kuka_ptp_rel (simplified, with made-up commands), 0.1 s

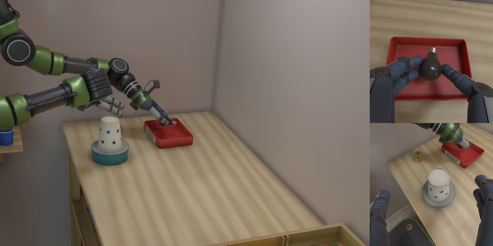R joints -10 -19 117 62 -91 34, 391 4 205, 50 61 -61, 77 -64 0, 126, tips 0 -75 145, 12 74 147, -12 74 146. L joints 0 13 64 59 -57 39, 673 127 72, 70 -11 -71, -15 -99 0, 29, tips 0 23 145, 12 -22 146, -12 -24 147. Torso joints 738. Base. Camera -68 -1469 835, 42 81 -40, 90 -44 6

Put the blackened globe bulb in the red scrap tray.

L: PTP_REL {A1 -0.01, A2 1.18, A3 -3.45, A4 1.51, A5 1.06, A6 -2.53}
L: GRIP(13.8)
